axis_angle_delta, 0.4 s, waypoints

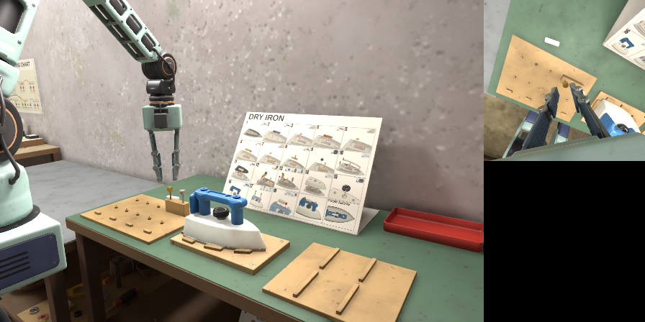R 467 100 963, 0 -1 -100, 70 -71 0, 29. Base. Camera -101 -629 1204, 75 62 -23, 63 -78 -2

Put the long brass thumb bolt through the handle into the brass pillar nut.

position: 0.1 0.1 -0.6; rotation: 0.43 -0.64 0.64 0.7
